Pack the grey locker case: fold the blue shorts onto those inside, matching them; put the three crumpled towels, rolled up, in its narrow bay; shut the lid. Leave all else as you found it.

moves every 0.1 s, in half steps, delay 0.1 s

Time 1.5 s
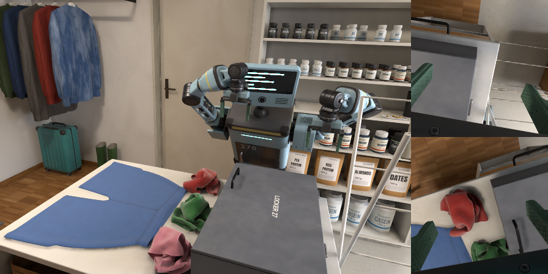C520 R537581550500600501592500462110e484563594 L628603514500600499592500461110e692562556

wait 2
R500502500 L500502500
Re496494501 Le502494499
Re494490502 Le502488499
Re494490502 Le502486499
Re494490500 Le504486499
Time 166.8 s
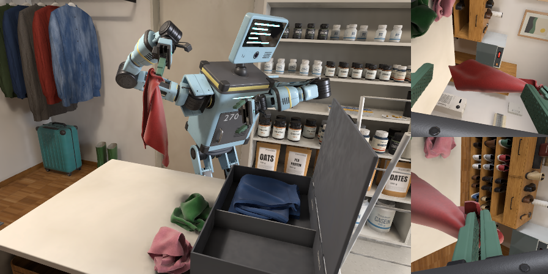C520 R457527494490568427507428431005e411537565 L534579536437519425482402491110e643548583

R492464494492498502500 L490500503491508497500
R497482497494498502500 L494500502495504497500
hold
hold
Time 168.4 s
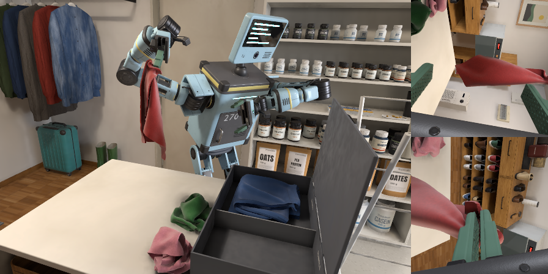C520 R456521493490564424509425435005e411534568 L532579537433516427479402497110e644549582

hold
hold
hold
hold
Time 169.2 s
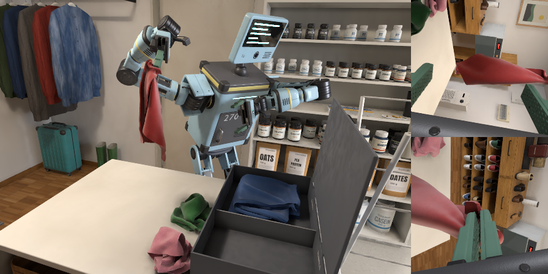C520 R456521493490564424509425435005e411534568 L532579537433516427479402497110e644549582

hold
hold
hold
hold
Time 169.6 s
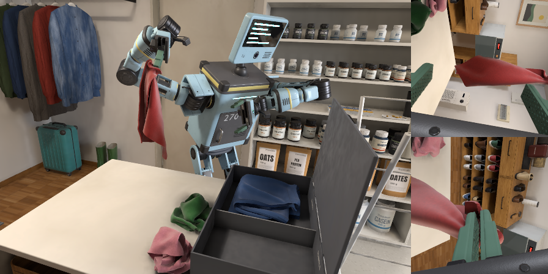C520 R456521493490564424509425435005e411534568 L532579537433516427479402497110e644549582

hold
hold
hold
hold
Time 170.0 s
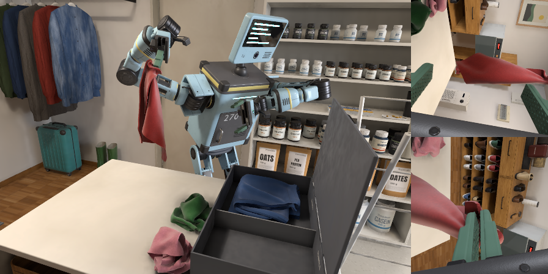C520 R456521493490564424509425435005e411534568 L532579537433516427479402497110e644549582

hold
hold
hold
hold
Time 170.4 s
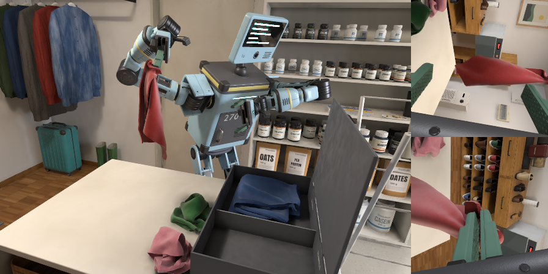C520 R456521493490564424509425435005e411534568 L532579537433516427479402497110e644549582

hold
hold
hold
hold
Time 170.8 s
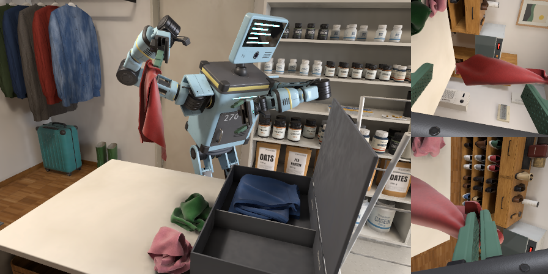C520 R456521493490564424509425435005e411534568 L532579537433516427479402497110e644549582

hold
hold
hold
hold
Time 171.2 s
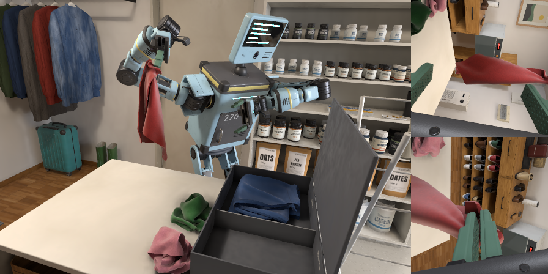C520 R456521493490564424509425435005e411534568 L532579537433516427479402498110e644549582

hold
hold
hold
hold
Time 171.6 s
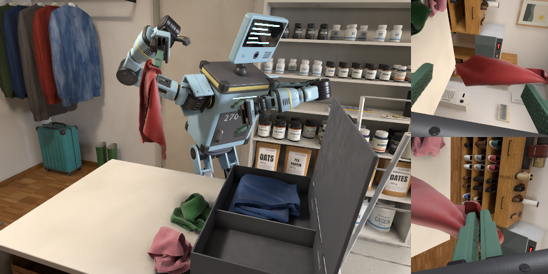C520 R456521493490564424509425435005e411534568 L532579537433516427479402497110e644549582

hold
hold
hold
hold
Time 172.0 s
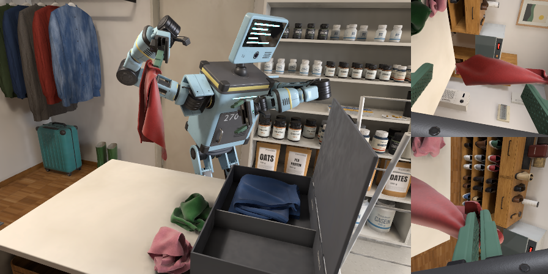C520 R456521493490564424509425435005e411534568 L532579537433516427479402497110e644549582

hold
hold
hold
hold
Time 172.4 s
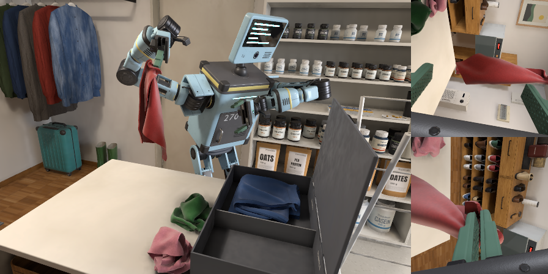C520 R456521493490564424509425435005e411534568 L532579537433516427479402497110e644549582

hold
hold
hold
hold
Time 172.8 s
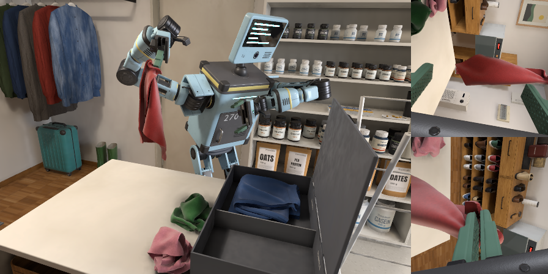C520 R456521493490564424509425435005e411534568 L532579537433516427479402497110e644549582

hold
hold
hold
hold
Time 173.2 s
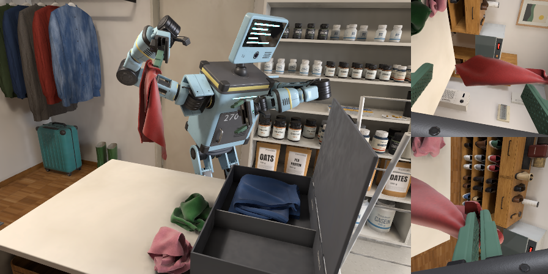C520 R456521493490564424509425435005e411534568 L532579537433516427479402497110e644549582

hold
hold
hold
hold
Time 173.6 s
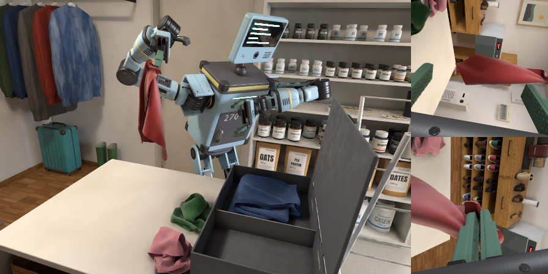C520 R456521493490564424509425435005e411534568 L532579537433516427479402497110e644549582

hold
hold
hold
hold
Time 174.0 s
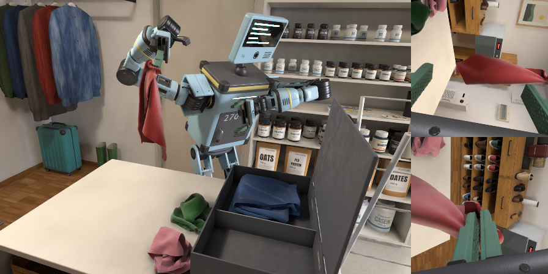C520 R456521493490564424509425435005e411534568 L532579537433516427479402497110e644549582

hold
hold
hold
hold
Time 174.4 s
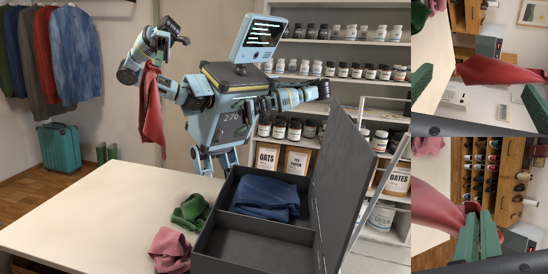C520 R456521493490564424509425435005e411534568 L532579537433516427479402497110e644549582

hold
hold
hold
hold
hold
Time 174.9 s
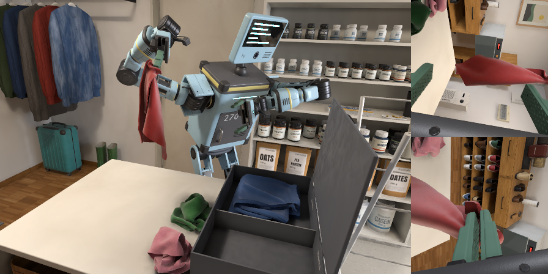C520 R456521493490564424509425435005e411534568 L532579537433516427479402497110e644549582

hold
hold
B500499499
B499496495
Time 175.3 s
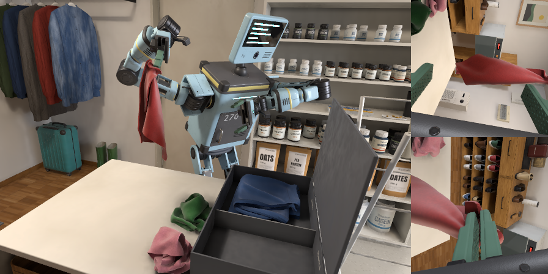C520 R456521493490564424509425435005e411534568 L532579537433516427479402498110e644549582

B497493488
B495489482
B494485477
B493481471
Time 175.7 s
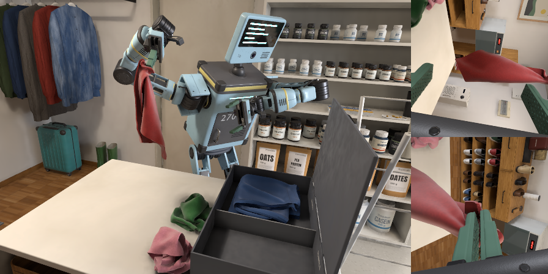C520 R447521496487564425506425435005e406534571 L525579536430516430479402498110e639549578

B492478466
R497500499 B490475461
B489472457
B487469453
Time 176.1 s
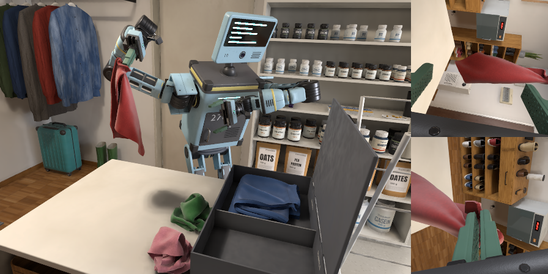C520 R422521504479564426499425434005e392534583 L505579536423516438479402501110e624549567

B486468450
B486466447
B486465444
B485464443
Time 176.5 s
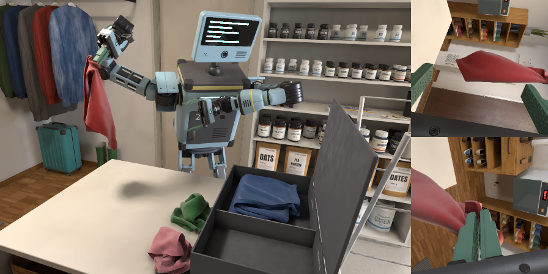C520 R389521522468564431489424435005e371534603 L475579540414516451480402504110e598549552

B484463441
B484463442
B484463442
B485464443
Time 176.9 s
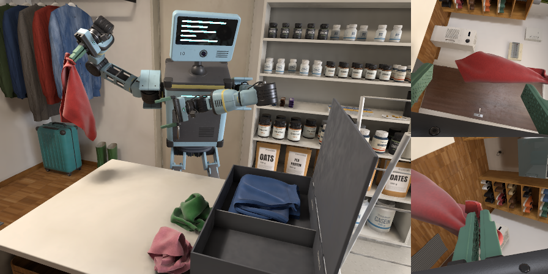C520 R354521547456564437478424438004e352534631 L443579550407516467481402507110e567549540

B485464444
B486465446
B487467449
B487470452
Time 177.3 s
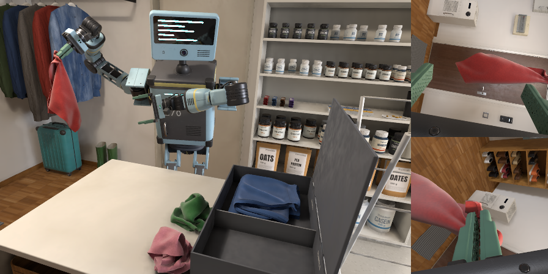C520 R327521577446564446468424443004e338534660 L414579565403516483482402511110e534549534

B488472456
B490474460
B491477465
B492481470
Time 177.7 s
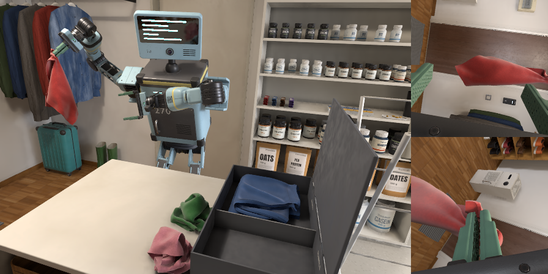C520 R309521603439564453460424448004e331534685 L394579580401516496484402513110e508549533

B494485476
B496488481
B497491487
B498495493
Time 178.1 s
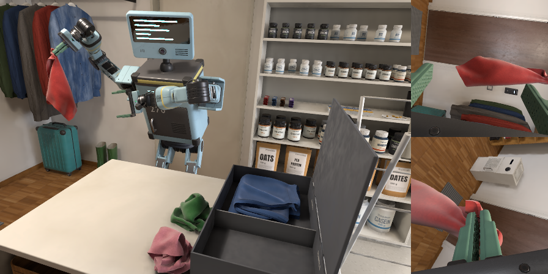C520 R301521618436564458457424451004e329534699 L385579589401516503485402514110e493549534

hold
hold
hold
hold
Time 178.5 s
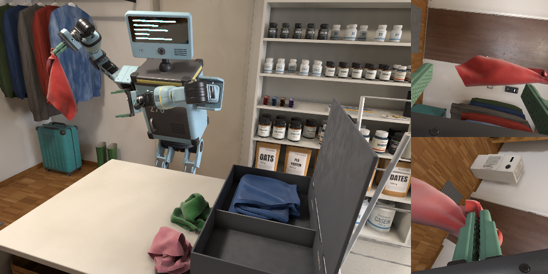C520 R301521619436564458457424451004e329534702 L384579589401516504485402514110e491549534

hold
hold
hold
hold
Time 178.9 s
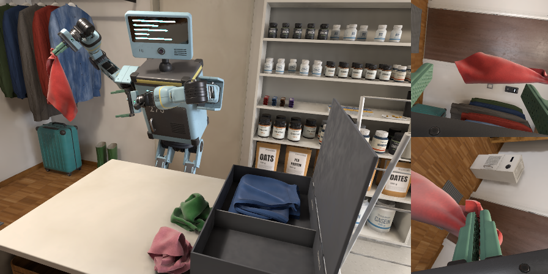C520 R300521619436564458456424451004e329534702 L384579589401516504485402514110e491549534

hold
hold
hold
hold
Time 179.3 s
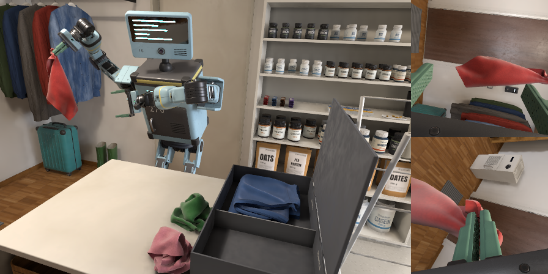C520 R300521619436564458456424451004e329534702 L384579589401516504485402514110e491549534

hold
hold
hold
hold
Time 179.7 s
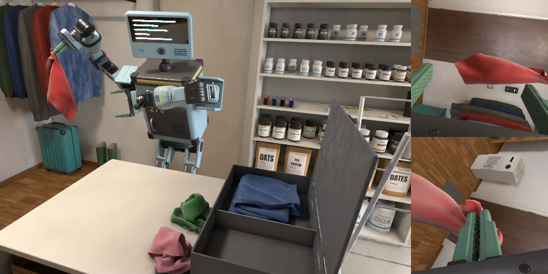C520 R301521619436564458456424451004e329534702 L384579589401516504485402514110e491549534

hold
hold
hold
hold
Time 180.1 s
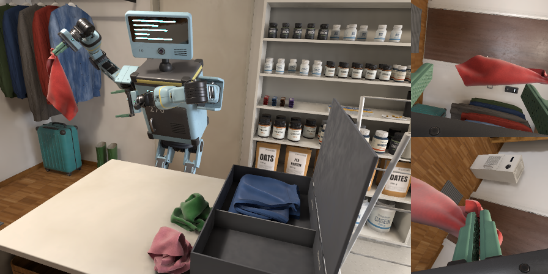C520 R301521619436564458456424451004e329534702 L384579589401516504485402514110e491549534

hold
hold
hold
hold
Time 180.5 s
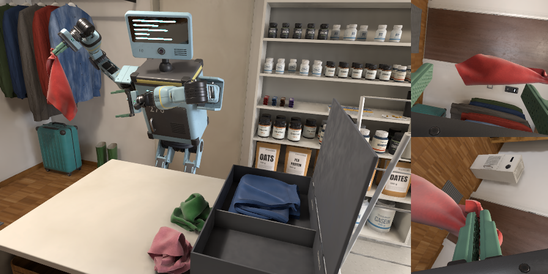C520 R301521619436564458456424451004e329534702 L384579589401516504485402514110e491549534

hold
hold
hold
hold
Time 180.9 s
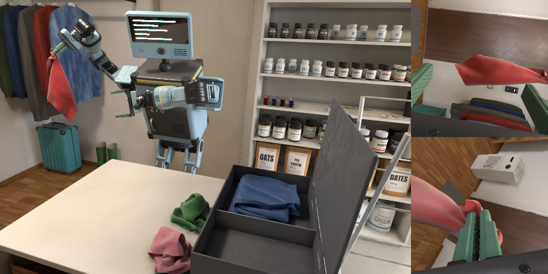C520 R301521619436564458456424451004e329534702 L384579589401516504485402514110e491549534

hold
hold
hold
hold
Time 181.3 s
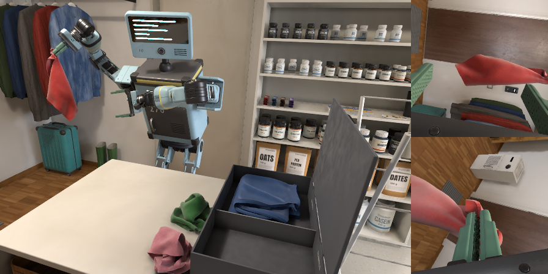C520 R301521619436564458456424451004e329534702 L384579589401516504485402514110e491549534

hold
hold
L511502475504496499500
L524506450509494495495
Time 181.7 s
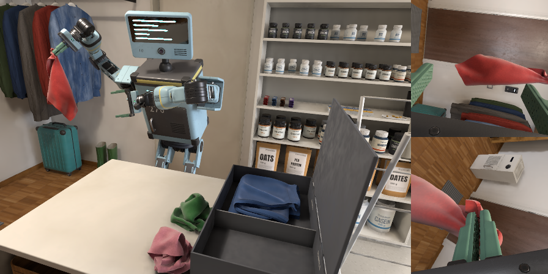C520 R300521619436564458456425451004e329534702 L384579589401516504485402514110e491549534

L531508441511492494500
L531508441511492494497
L531510441511492494500
L533508439511492494497
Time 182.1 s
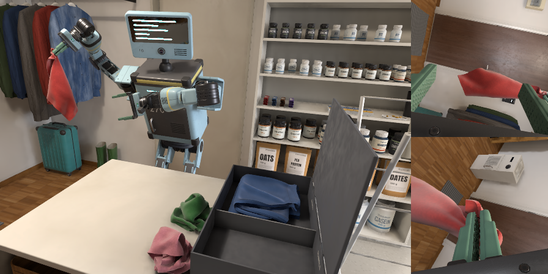C520 R301521619436564458457424451004e329534702 L390581576402520499480402505102e503550532

L538510437511492494500e566492503
L541510438511490494497
L545512439513490494500
L547514438515490493497
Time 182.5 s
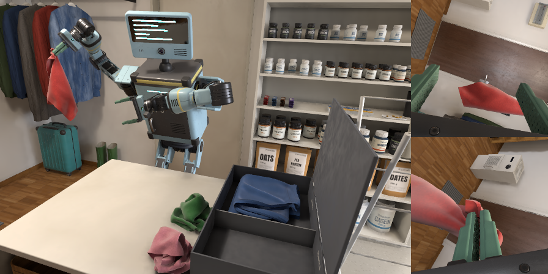C520 R301521619436564458456424451004e329534702 L399583562403525494475403495096e517549533

L550516440514490491500
L555514442512490492497
L558514447511490494500
L560516451507492496500
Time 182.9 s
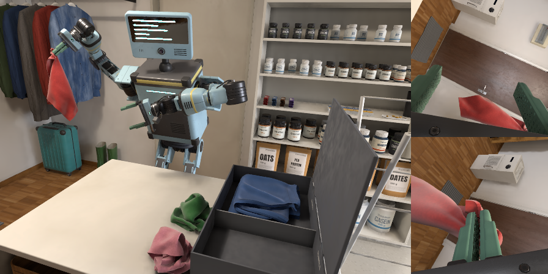C520 R300521619436564458456424451004e329534702 L410586549406531490471406484090e533548536

L560514453496498501500
L561514455488502508500
L562516457484504509500
L562514459482504510500
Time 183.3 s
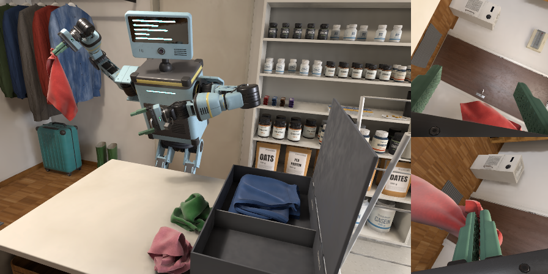C520 R300521619436564458456424451004e329534702 L423590539405528488473405487090e548553541

L562512463484504509500
L560512464484504509500
L558514466484504509500
L557516469486504509500
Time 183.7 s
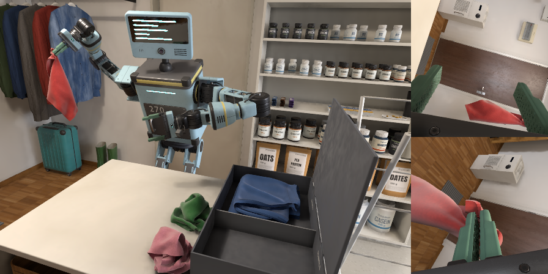C520 R301521619436564458456424451004e329534702 L437593531403520488480402500090e563564550

L556514471487504506500
L554514472487504506500
L553512474486504509500
L551512477488502508500
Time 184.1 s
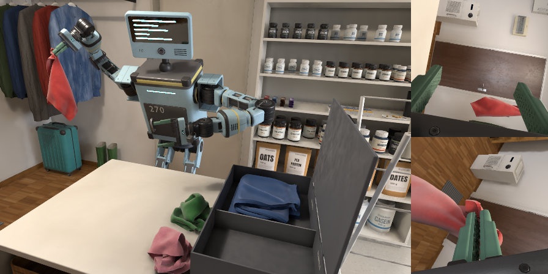C520 R300521619436564458456424451004e329534702 L449596524402514489485402511090e572573560

L532508487493502504500
hold
L497500499
hold
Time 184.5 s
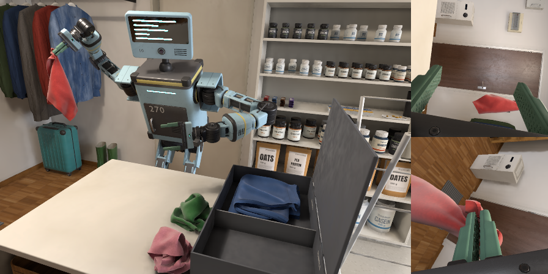C520 R301521619436564458456424451004e329534702 L455597522401510490488402515090e576577565

hold
hold
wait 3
R509522489491502497500
R517546475480504492500
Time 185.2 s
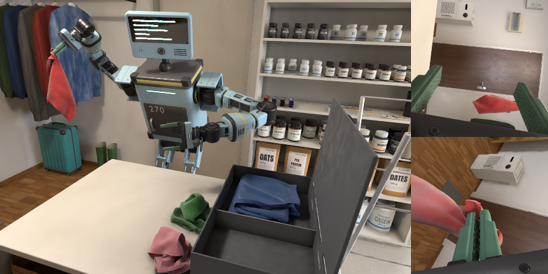C520 R301522619436564458456424452004e329534702 L454598522401510490488402515090e575577564

R518554471478506490500
R520554470477506489500
R522552470477506489500
R522550470477506489500
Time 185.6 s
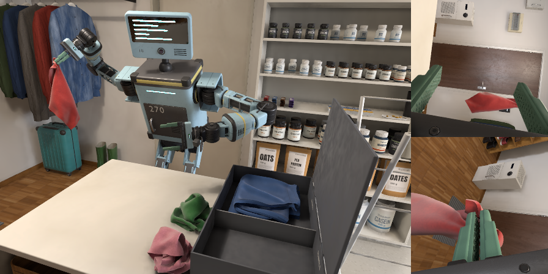C520 R305533612438561450449421467004e324544701 L454598522401510490488402515090e575577564

R522546470478506490500
R523540467476506491500
R525534467475506489500
R525528467477506487500
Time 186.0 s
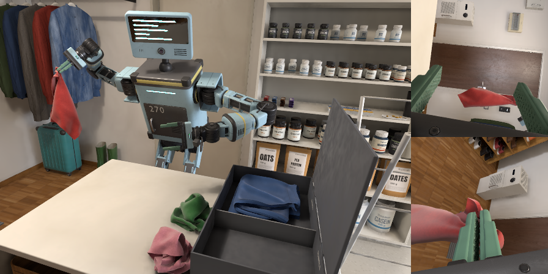C520 R310543605440556443442421483004e323549701 L454598522401510490488402515090e575577564

R525522467482510485500
R527516466489512485500
R524510469495512485500
R515510476496512487500e449542403
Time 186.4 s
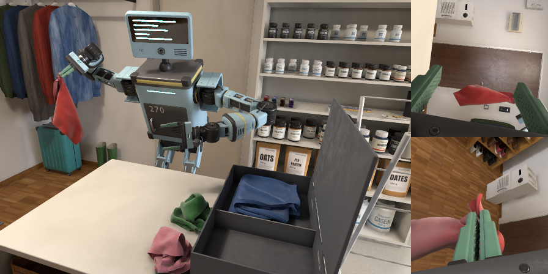C520 R316547598442556441432426496004e318551694 L454598522401510490488402515090e575577564

R511512482498512486500e449572376
R513508483498512486500e461560374 Le500500500
R513508483498510488500e480520420
R514504485499508492500e494490464 Le500502500
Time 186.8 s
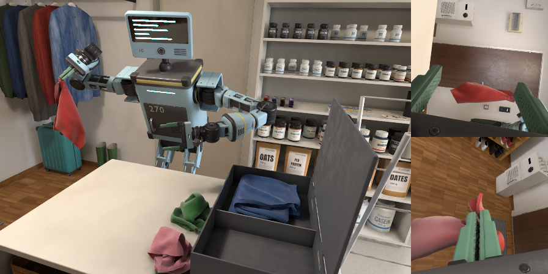C520 R319549593444561445425434503004e308562670 L454598522401510490488402515090e575577564

R514506485499508490500e498480482 Le500500500
R514508485498508488500e499478485 Le500502500
R517510480499510485500e500474481 Le500500500
R524512469498514482500e501466466 Le500500500
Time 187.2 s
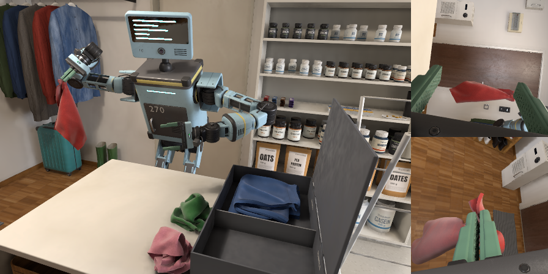C520 R322551590445565448421439508004e307559664 L454598522401510490488402515090e575577564

R533512460497518478500e503460453
R538512456498520473500e503462446
R539512453498520473500e507466439
R541514453498520473500e510466442
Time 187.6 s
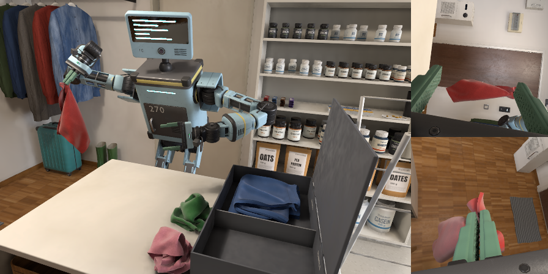C520 R330553581450574455414454521004e307551654 L454598522401510490488402515090e575577564

R541512453497520472500e512466452
R541510453497520472500e515462457
R543508452497520472500e517464456
R543508452497520472500e517470456
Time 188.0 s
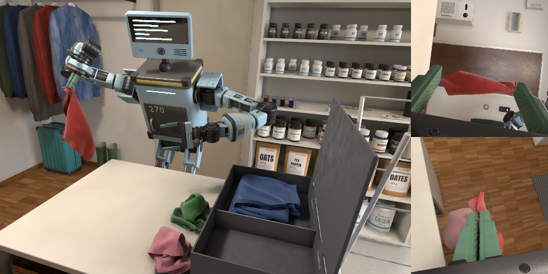C520 R339556571459583462411472535004e310543643 L454598522401510490488402515090e575577564

R542508455498522473500e517478455
R542508455498522473500e520472460
R543506457497520472500e519480462
R543502458497522472500e517486463
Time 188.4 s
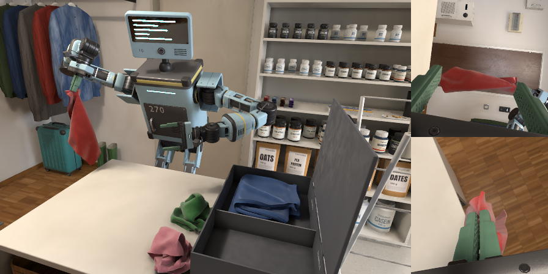C520 R348557561470589466414491550003e314537633 L454598522401510490488402515090e575577564

R542504461497522472500
R541502464498520473500
R537502467498522475500
R536500467498526482500
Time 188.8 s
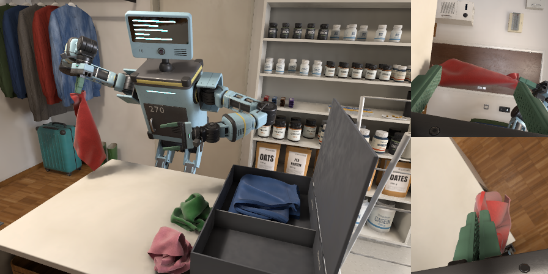C520 R357558552484594469424508564003e317535625 L454598522401510490488402515090e575577564

R534500470498528486500
R533500472500530487500
R531500473501530489500
R529500474499528492500
